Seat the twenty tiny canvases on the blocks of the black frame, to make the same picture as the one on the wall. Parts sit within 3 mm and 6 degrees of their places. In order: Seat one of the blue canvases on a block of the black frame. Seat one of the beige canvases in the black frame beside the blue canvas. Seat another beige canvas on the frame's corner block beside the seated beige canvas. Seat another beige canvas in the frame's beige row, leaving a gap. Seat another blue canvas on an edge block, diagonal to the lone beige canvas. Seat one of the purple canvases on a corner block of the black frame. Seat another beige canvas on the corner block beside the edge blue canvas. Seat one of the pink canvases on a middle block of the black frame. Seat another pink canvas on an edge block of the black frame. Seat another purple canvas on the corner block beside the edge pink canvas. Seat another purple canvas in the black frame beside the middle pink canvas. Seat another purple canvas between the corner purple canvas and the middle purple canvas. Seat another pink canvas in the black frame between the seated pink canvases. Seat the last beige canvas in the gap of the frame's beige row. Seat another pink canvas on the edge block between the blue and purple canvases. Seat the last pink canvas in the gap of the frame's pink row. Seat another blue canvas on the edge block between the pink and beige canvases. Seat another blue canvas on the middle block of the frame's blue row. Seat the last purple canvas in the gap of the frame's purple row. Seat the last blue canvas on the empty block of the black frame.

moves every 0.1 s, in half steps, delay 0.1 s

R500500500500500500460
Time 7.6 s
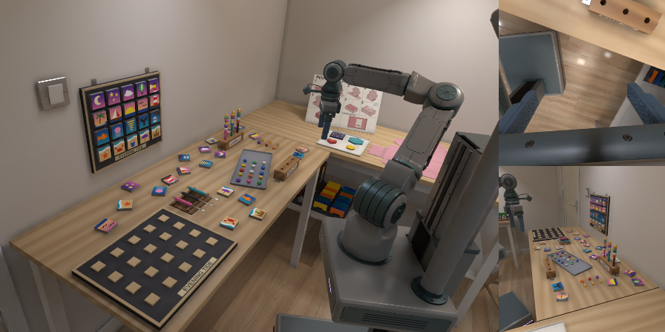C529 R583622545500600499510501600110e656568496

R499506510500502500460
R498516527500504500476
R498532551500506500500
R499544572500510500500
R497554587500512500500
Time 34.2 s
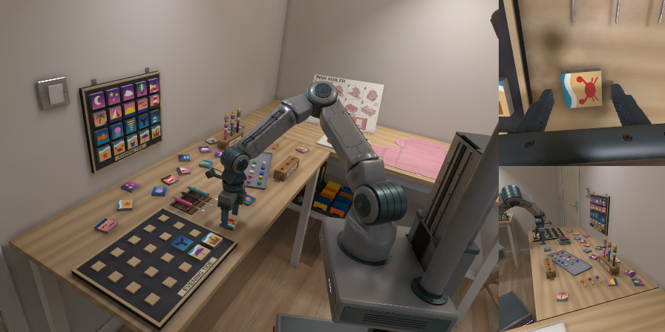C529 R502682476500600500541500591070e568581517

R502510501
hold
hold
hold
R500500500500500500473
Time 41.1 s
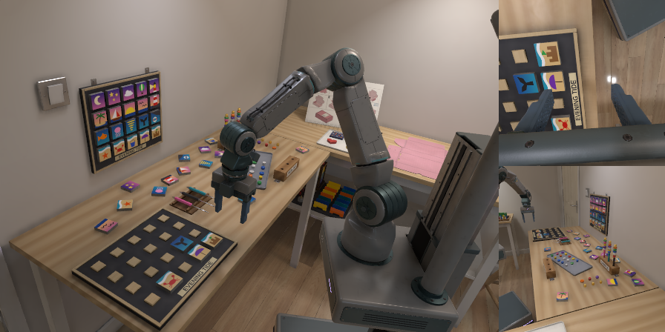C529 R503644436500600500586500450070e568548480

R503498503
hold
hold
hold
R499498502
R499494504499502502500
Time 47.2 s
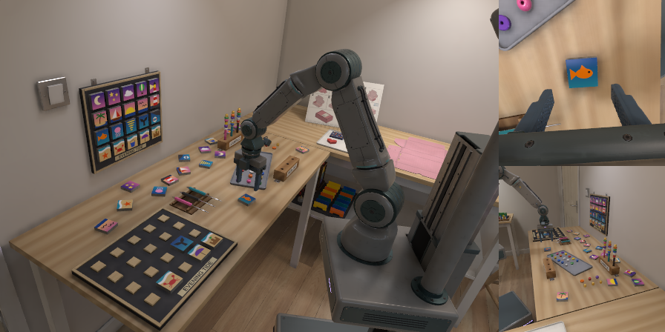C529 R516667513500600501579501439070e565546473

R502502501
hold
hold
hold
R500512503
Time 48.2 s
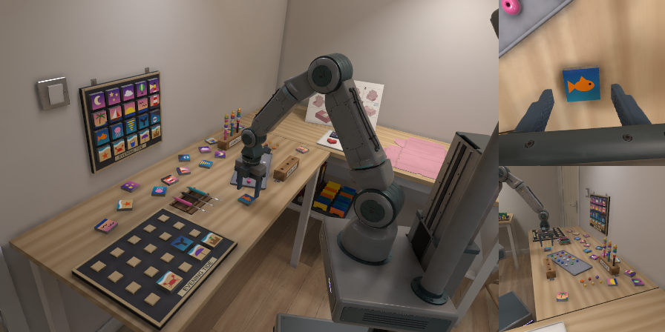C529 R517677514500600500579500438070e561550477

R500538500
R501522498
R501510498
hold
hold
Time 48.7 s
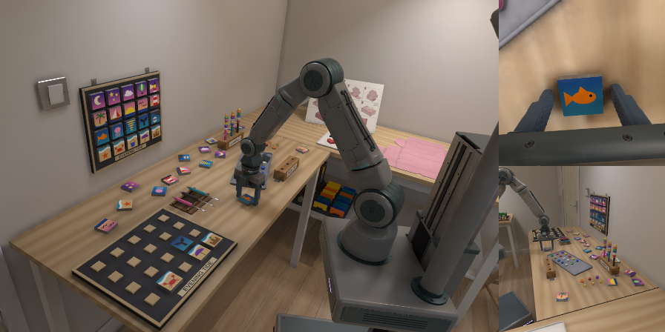C529 R517685514500600500579500438070e556554480

hold
R500500500499500502473
Re506500508
R500500500500500500500
hold
R500486500
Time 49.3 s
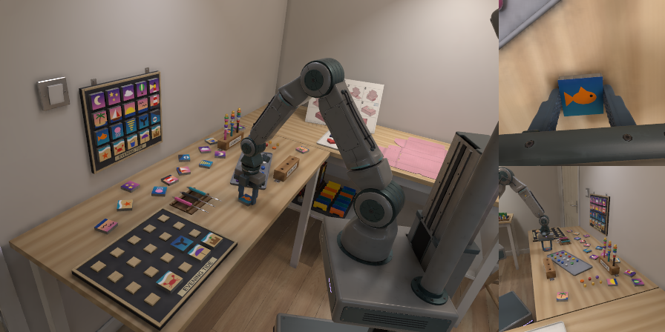C529 R517685514500600500579500438049e557554481

R500466500
R497438495500498500500
R489414482500492500500
R471416457500480500500
R448444422500466500500
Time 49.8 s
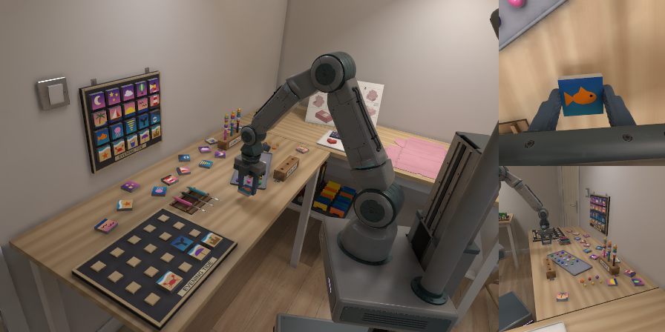C529 R516670511500600500581501441049e562549475

R432474398498456499500e491492464
R426492390498452499500e479502472
R426498390500452500500e471508473
R426500387500452500500e466512471
R426500387500452500500e462514473
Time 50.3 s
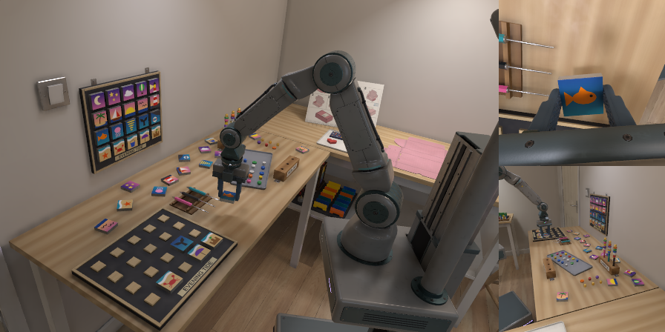C529 R498665485500600500597500478049e560546465

R427500388500452500500
R426500390499452502500
R424502388499452502500
R424500388500452500500
R427500388500452500500
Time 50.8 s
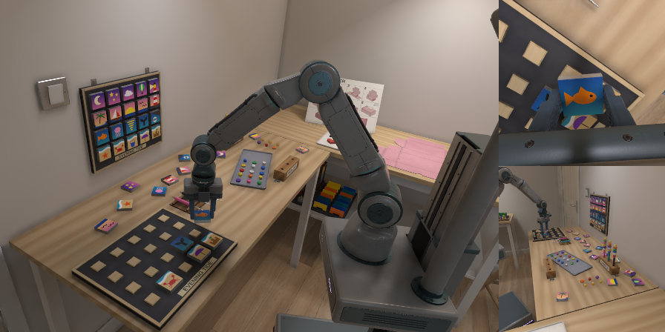C529 R478665456500600500598500521049e549552458

R427500388500452500500
R427500388499452502500
R426500390499452502500e445552466
R426500390500452500500e443560462
R429502392500452500500e444566458
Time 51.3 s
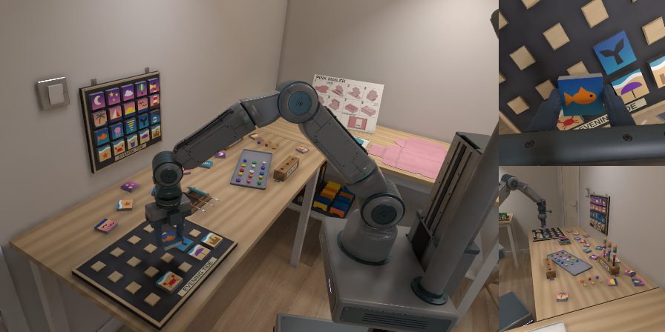C529 R459665427500600500579500561049e535563448

R433502396499456502500
R443506412499462502500
R455510433500470503500
R468514454502480501500
R481508473500488500500
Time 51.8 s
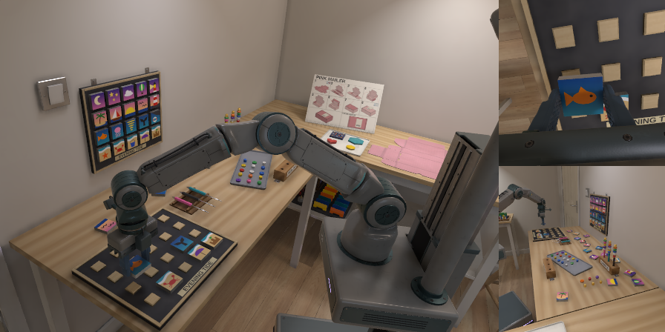C529 R444667404500600500554500584049e522580437

R490504487
R497500495499498502500
hold
hold
R499500502
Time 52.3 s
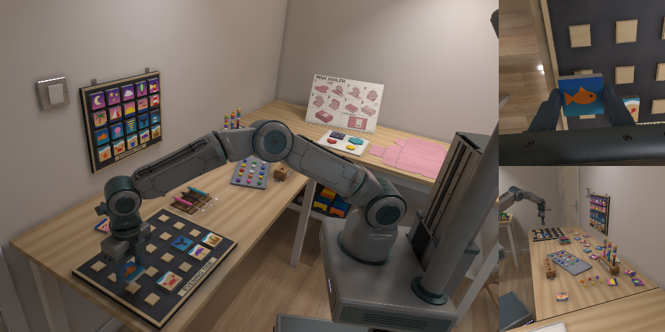C529 R442668401500600500551500586049e520584434

hold
hold
R503522503
R505546504
R503554503
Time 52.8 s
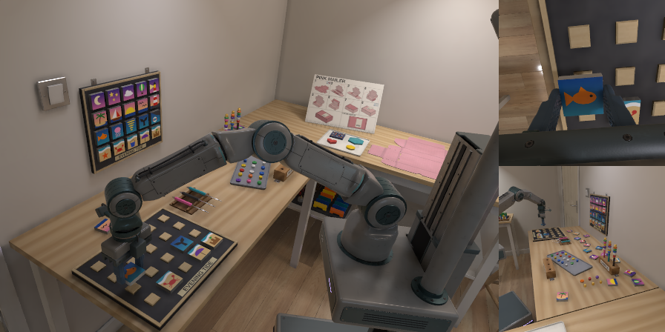C529 R442671402500600500551500586049e520584434

R502546501
R502534501
R499524502
R500518500
R500514500
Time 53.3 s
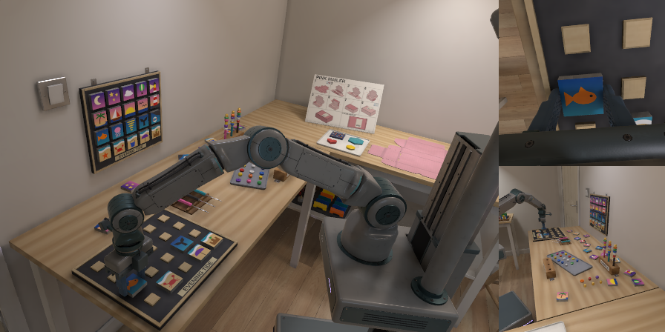C529 R443680402500600500551500586049e518588434

R500510500
R500504500
hold
hold
R500502500500500500510
R500502500500500500506
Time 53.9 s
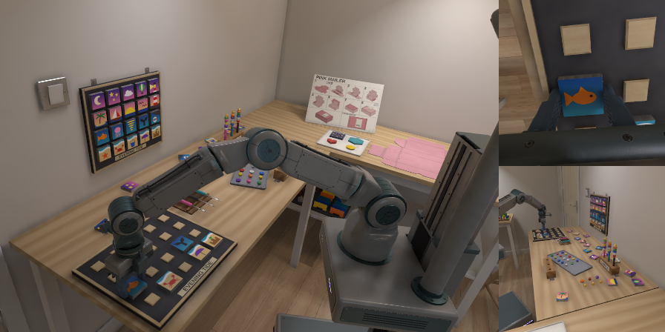C529 R443682402500600500551500586051e518589434

hold
hold
hold
hold
R500478500
R504454501
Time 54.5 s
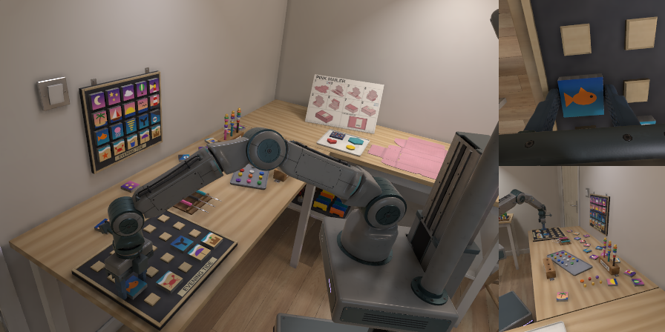C529 R443682402500600500551500586055e518589434

R517428504
R538420511500500500515e533432520
R571438518e551412533
R601468526e563406538
R613490528
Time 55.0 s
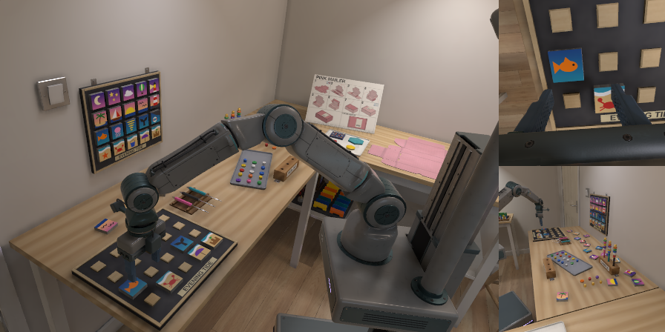C529 R453666405499600500551500586070e525575438

R609500527
R588516523
R567526517
R541524511500498497500
R522516505
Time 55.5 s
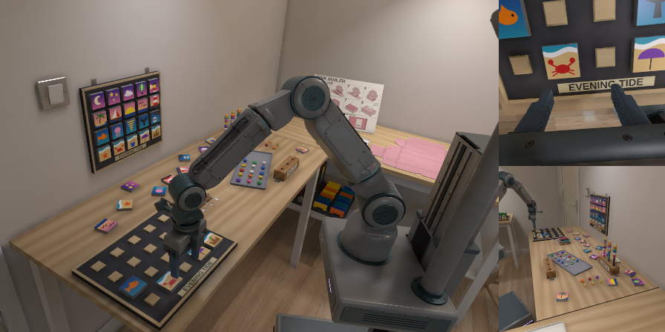C529 R476669410499600500551500586070e539558443

R509506502
hold
R500500500
hold
R500500500
R500492500e499492502
R500478500e499478502
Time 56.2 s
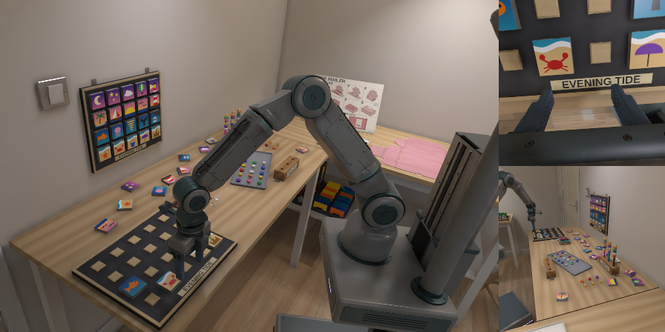C529 R478670411500600500550500587070e540558443

R500462500e500462500
R500450500e503454500
R500444500e506450500
R500448500e504452501
R500454500e500456500
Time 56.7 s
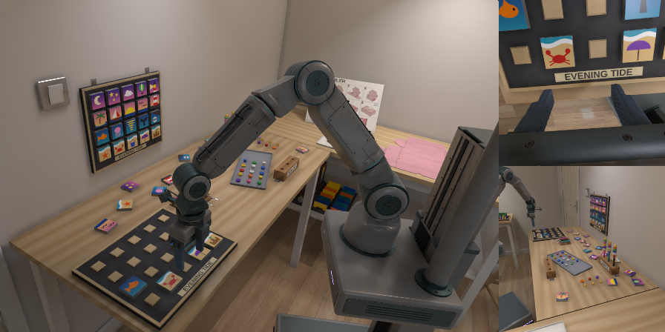C529 R478660411500600500550500587070e540548444

R500460500e497458500
R500456500e500456500
R500456500e500456500
R500456500e500456500
R500460500e497458500
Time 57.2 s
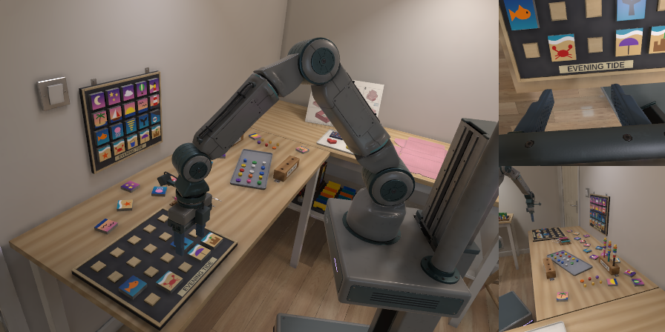C529 R478648411500600500550500587070e540537444

R500470500e494462500
R500484500e496476499
Re498492499
hold
hold
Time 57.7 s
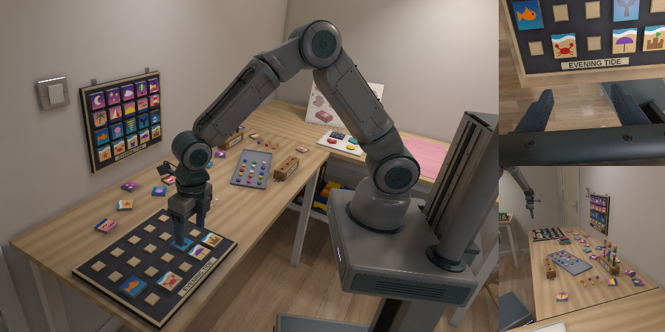C529 R478642411500600500550500587070e539529443

hold
hold
B500500497
B500500491
B501500481
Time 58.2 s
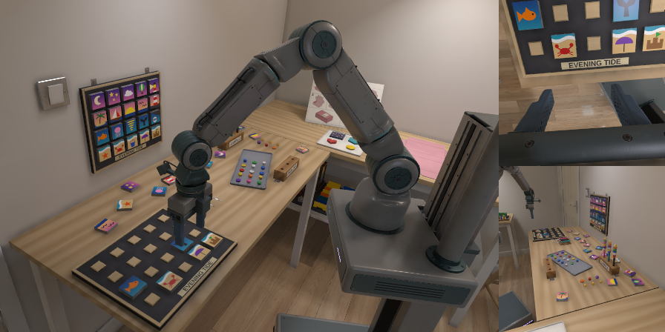C529 R478642411500600500550500586070e540529444

B501500471
R499500504 B501500461
B501500454
R500498503500502500500 B502500447
B503500441
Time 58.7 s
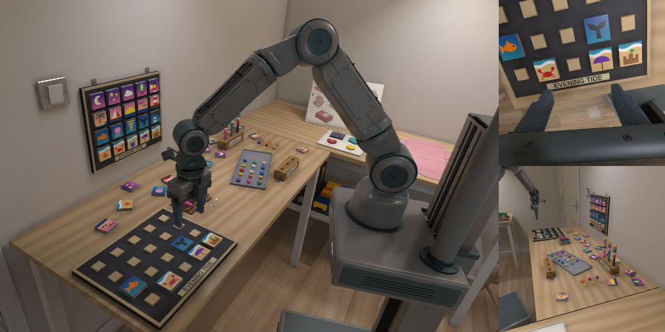C529 R475642429500600500561500579070e540529452

B503500434
R502500501 B502500428
B502500423
R502500501 B503500419
B503500416
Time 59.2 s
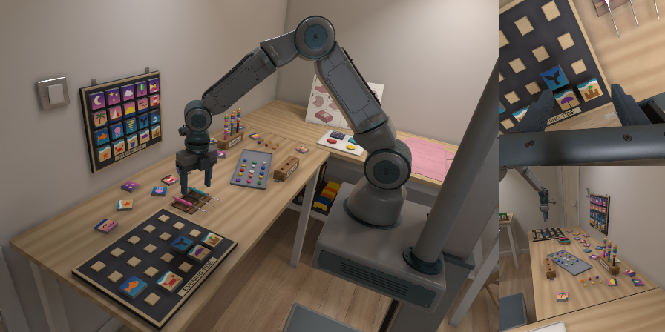C529 R476642466500600500579500561070e544529471

B503500414
R502498501 B503500412
B503500412
B503500413
B503500416
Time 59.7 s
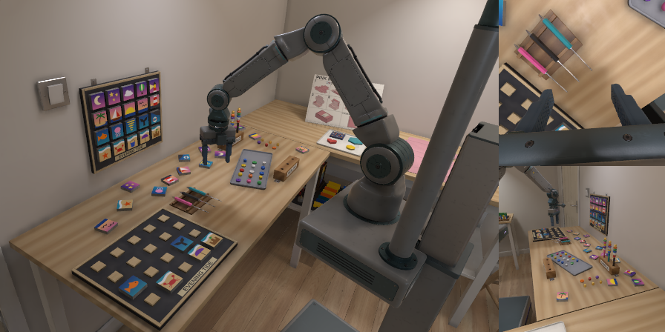C529 R489642509500600500594500534070e555529493

B503500419
B503500423
B503500427
B503500433
R498500499 B502500439
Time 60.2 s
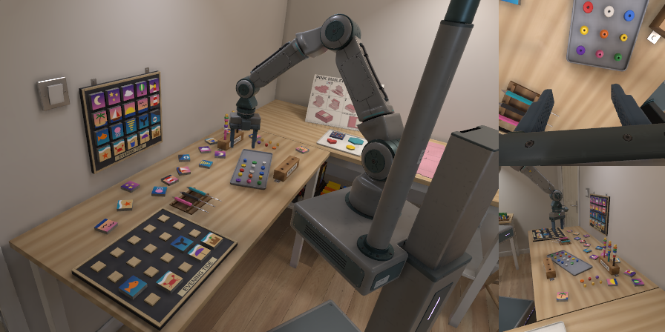C529 R511642543500600500600500507070e571529510

B502500447
B502500455
B502500464
R498500499 B501500472
B500500480
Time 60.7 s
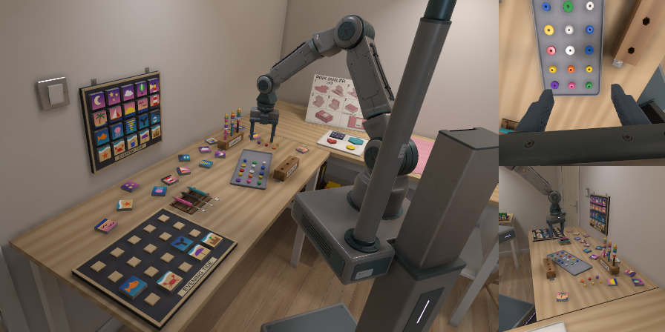C529 R529642560500600500599500490070e584529517

B500500489
R498500499 B502500500
B508500512
B516500525
R499500502500498500500 B525501538
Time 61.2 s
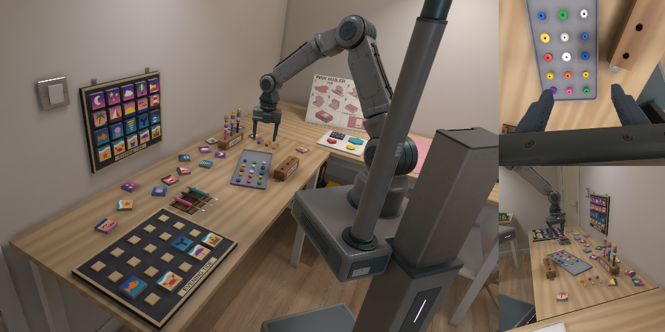C529 R530642563500600500599500489070e585529519

B533501549
R498500499 B540502558
B546503565
B550503573
R496500499 B553504577
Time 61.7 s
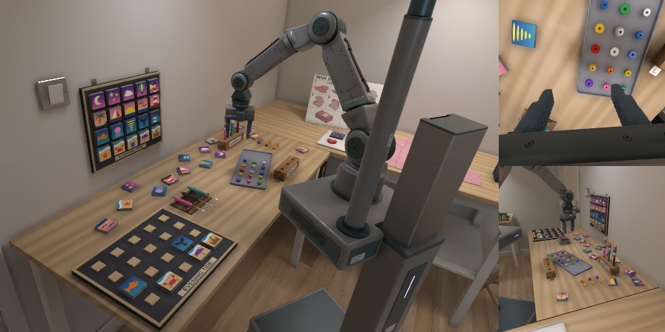C529 R500642561500600500600500510070e566529529

R498500499 B555504579
B556504581
B555504578
B553504576
B549504570
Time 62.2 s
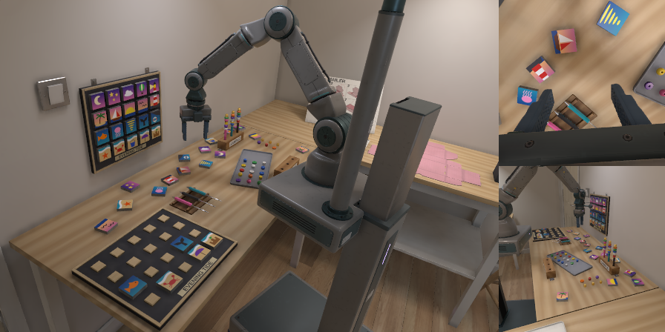C529 R459642549500600500593500538070e531529537

B543503562
B537502552
B530502542
R502500501 B522501532
R502500501 B514501520
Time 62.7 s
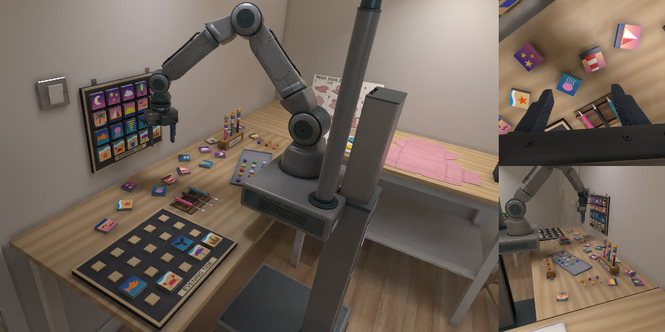C529 R433642534500600500583500556070e504529536

R503498503
hold
hold
hold
hold
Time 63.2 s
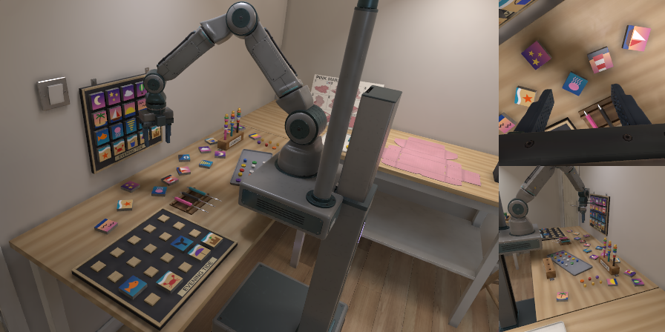C529 R430642533500600500582500557070e500529536

hold
R503500503 B500500500
R514506517500504500500
R529512537500508500500
R548520561500514500500
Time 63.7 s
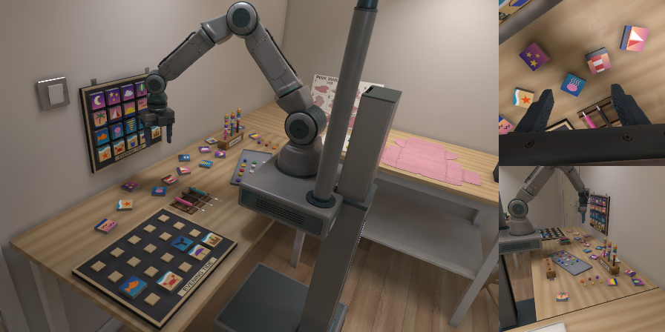C529 R432642535500600500583500556070e500529536

R562526579500518500500
R571530592500520500500
R576532599500522500500
R579534601500524500500
R581534603500522500500e535504551
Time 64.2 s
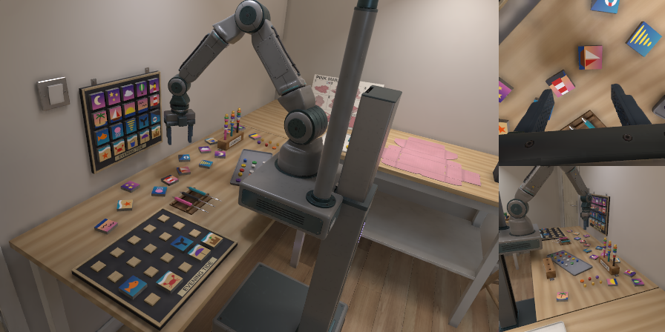C529 R449650557500600500591500540070e508527544

R581534603500522500500e536510554
R581534603500522500500e534512553
R579534601500524500500e532516551
R578534600500524500500e531518553
R575536598501522498500e531524553
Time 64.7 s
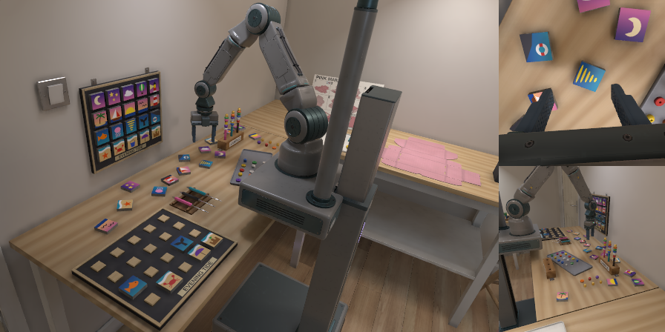C529 R470659583500600499598501521070e517529558

R568536590501520498500e527526552
R555544571500516500500e516532545
R539546549500510500500e504532538
R521538528500506500500e499526526
R511522515e498516514
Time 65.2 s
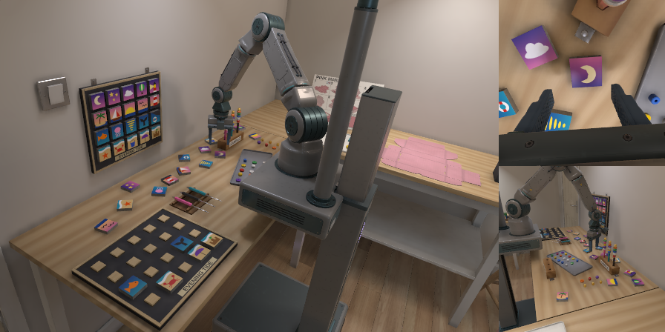C529 R485669602500600499600500507070e523537570

R505510504e499506504
hold
hold
hold
R502522501
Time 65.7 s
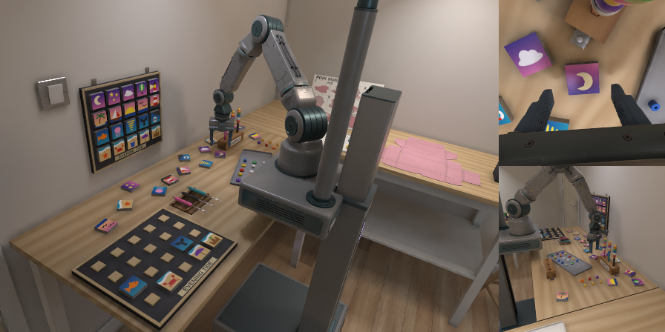C529 R485672603500600499600500506070e522539572

R503544503
R503556503
R500550503
R500536500
R498524499
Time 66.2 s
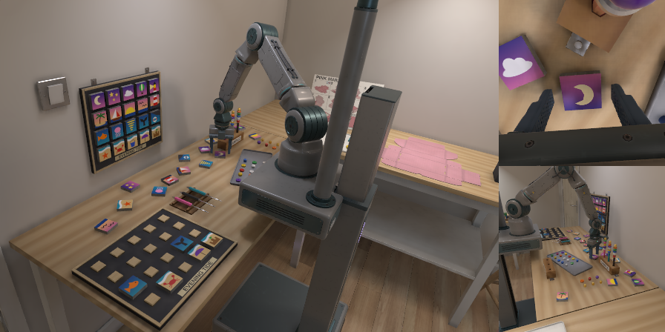C529 R486682603500600499600500506070e519546576

hold
R501504498
hold
hold
R500498500500500500473
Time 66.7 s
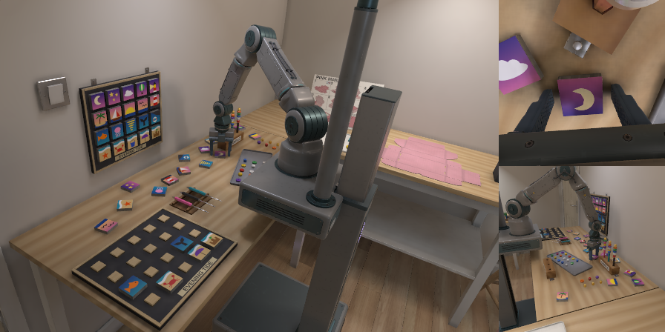C529 R486685603500600499600500506070e517548577

hold
hold
hold
R500498500
R500488500
R500472500
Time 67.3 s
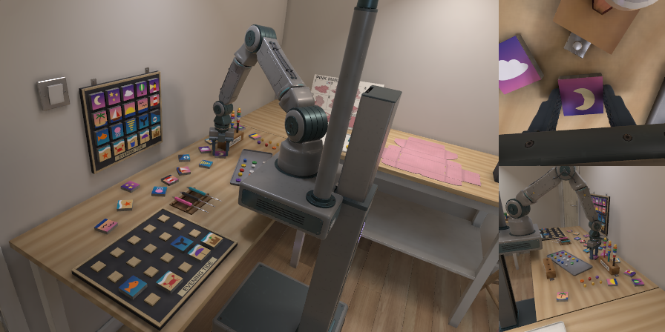C529 R486684603500600499600500506049e518548577

R498452499
R498436493500496500500
R491426474500484500500e526446467
R482428450500468500500e521446460
R473454424500452500500e504458459
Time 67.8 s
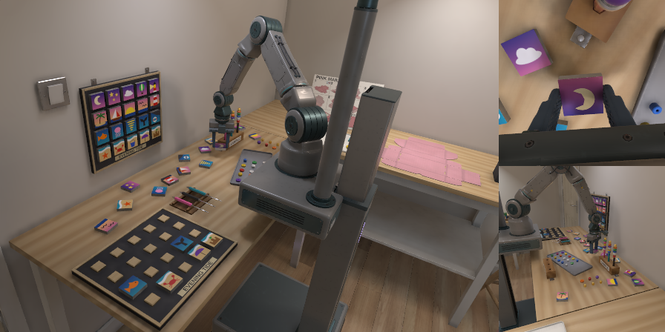C529 R485671601500600500599500511049e522538571

R463482405500440500500e487476463
R459498397500434500500e476486466
R459500394500434500500e470488467
R460498395500434500500e469490466
R459500394498434499500e468494467
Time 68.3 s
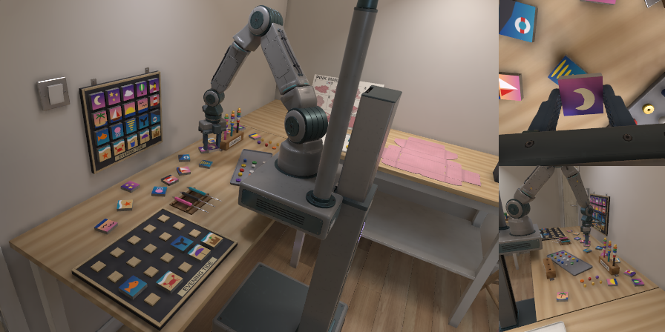C529 R476665577499600500581500559049e519531561

R460500395498434499500e468498467
R460500395500434500500e465500467
R462500394500432500500e465502467
R460500395500432500500e462506468
R460500395500434500500e462508468
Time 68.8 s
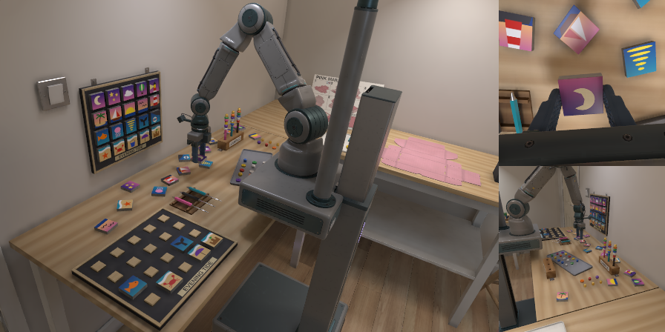C529 R465665550500600500533500594049e510530552

R460500395500434500500e462512468
R460500395500434500500e461516469
R458500396499434502500
R460500395499434502500
R460500395500434500500
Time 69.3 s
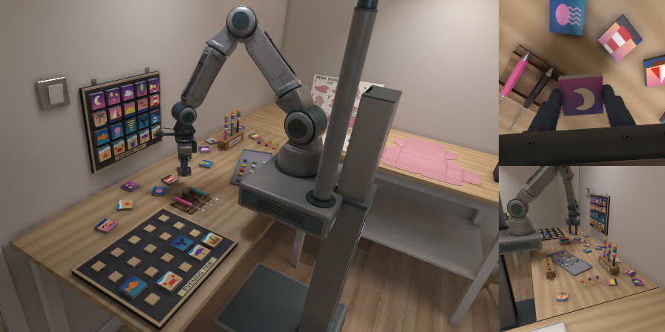C529 R455665523500600500473500596049e499533544

R460500395500434500500
R460500395500434500500
R462500397500434500500e455538472
R460500395500434500500e454542471
R459500397500434500500e453544465
